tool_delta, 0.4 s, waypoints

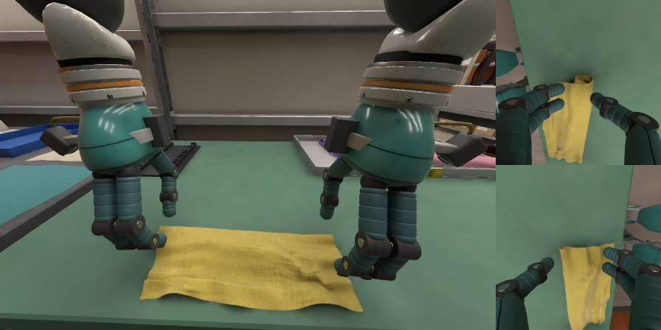R 111 166 157, -9 100 0, -5 -1 -100, 65, tips 0 -42 146, 12 41 147, -12 40 147. L -115 167 177, 10 100 -2, 5 1 100, 34, tips 0 25 143, 12 -26 145, -12 -26 145. Base. Head 0 26. Camera 211, 0 44 90, 100 0 0

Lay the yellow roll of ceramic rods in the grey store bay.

R489500509500510501501t500499500i500500500m500500500 L487501509501511501516t500509503i500493502m500494501 B500500500
